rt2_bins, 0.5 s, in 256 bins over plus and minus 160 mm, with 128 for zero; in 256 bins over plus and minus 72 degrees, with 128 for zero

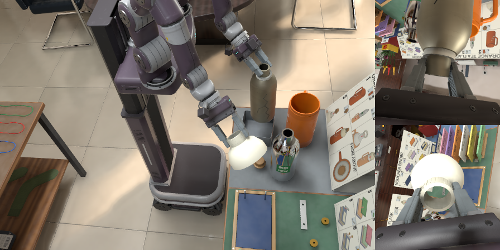R 354 -429 459, 57 -47 -68, -82 -33 -46, 55. L 426 -79 407, 64 -47 -61, 59 80 1, 42. Base. Camera 423 -1042 1344, -20 58 -79, 98 16 -13

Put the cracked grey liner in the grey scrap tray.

0 128 128 128 128 128 128 146 118 130 100 127 127 127 157 128 128 128
